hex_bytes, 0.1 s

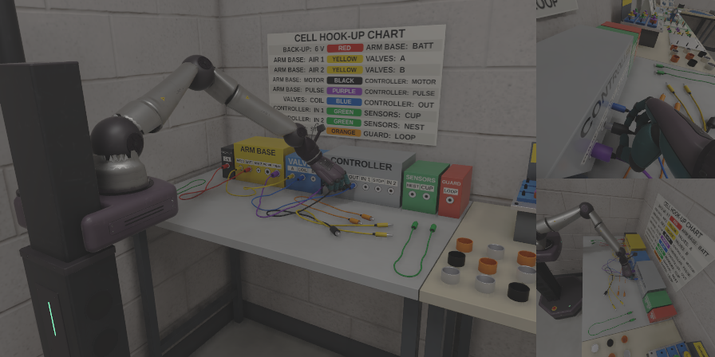R 209 462 1356, 17 88 43, 79 14 -60, 6, tips 17 32 107, 19 60 109, 7 45 62, -10 43 56, -22 42 50. Base. Camera 509, -1 29 96, 100 4 0

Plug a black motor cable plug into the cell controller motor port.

80A7FA806800800800FFF7F47E680D7F581980D800800800800800800800800800800800800
